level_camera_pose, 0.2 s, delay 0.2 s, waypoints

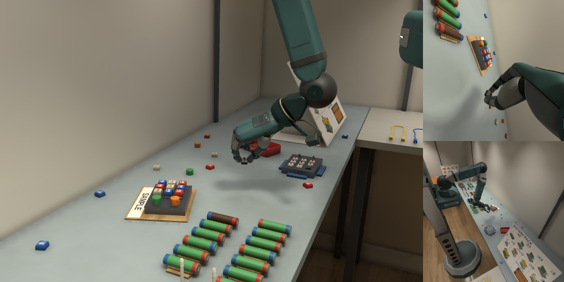R 83 335 889, -12 87 47, -99 -9 -10, 2, tips 15 35 124, 15 61 125, 6 44 70. Base. Camera 426, 0 31 95, 100 -1 0
R521584472488587547401491490002t500500500i500500500m500500500 B500500500

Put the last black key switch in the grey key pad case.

R543584487500587549402489518000t500502499i500498499
